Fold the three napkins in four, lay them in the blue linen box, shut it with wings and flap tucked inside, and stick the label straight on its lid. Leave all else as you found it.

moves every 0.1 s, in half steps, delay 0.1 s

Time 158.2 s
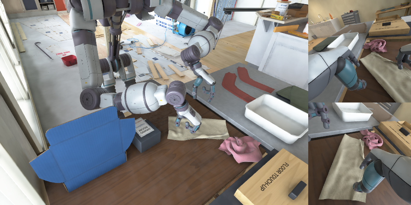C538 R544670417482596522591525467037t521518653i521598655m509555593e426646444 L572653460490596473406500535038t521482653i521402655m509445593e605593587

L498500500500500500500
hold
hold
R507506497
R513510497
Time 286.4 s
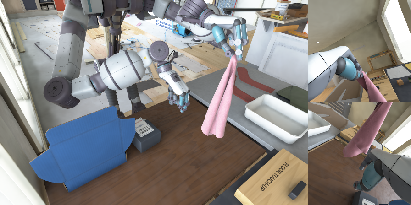C538 R529630413502600500559499420030t521523654i522593655m509554592e405616412 L568560392533577445440562551000t521450654i525432656m509444578e596587521

R507502504494494509500 L497500495500484500500
R503502503497496505500
hold
R500498500 L500498500500498498500
hold
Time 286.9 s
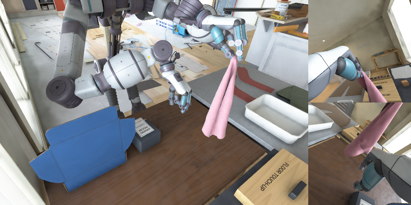C538 R530631413496600496563500422030t521523654i522593655m509554592e409614411 L568560392537577448436562546000t521450654i525432656m509444578e593587516

L500500500
hold
Le515474507
Le526446512
Le531430515
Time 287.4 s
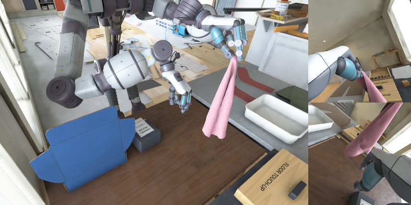C538 R530631413496600497563500422030t521523654i522593655m509554592e409614411 L568560391538577449436562545000t521450654i525432656m509444578e594585516

Le527430516
Le524428513
L500498500e522426513
Le518428512
Le516428512
